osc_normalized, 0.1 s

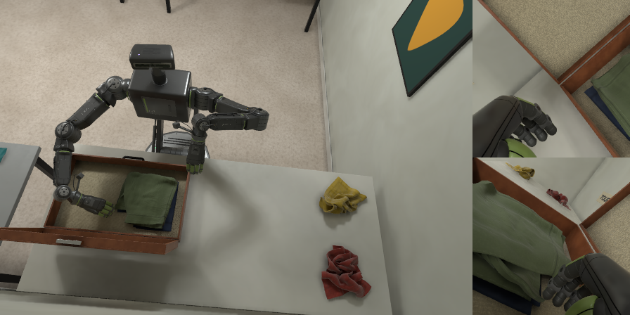R 582 -190 48, 0 35 -94, 19 92 34, 30, tips 15 24 124, 21 69 125, 4 69 125, -13 69 122, -28 71 109. L 403 212 293, 0 0 -100, -100 9 0, 52, tips 15 -13 125, 21 -80 125, 4 -81 125, -12 -81 121, -28 -83 109. Base. Camera 949 333 1516, -44 6 -90, -8 99 10

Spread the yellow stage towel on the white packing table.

[-0.003, -0.002, 0.002, 0.000, 0.000, 0.000, 0.38, 0.000, 0.000, 0.000, 0.000, 0.000, 0.000, 0.000, 0.000, 0.000, 0.000, 0.000, 0.000, 0.000, 0.000, 0.000, 0.000, 0.000, 0.000, 0.000, 0.000, 0.000, -0.08, 0.000, 0.000, 0.000, 0.000, 0.000, 0.000, 0.000, 0.000, 0.000, 0.000, 0.000, 0.000, 0.000, 0.000, 0.000, 0.000, 0.000, 0.000]
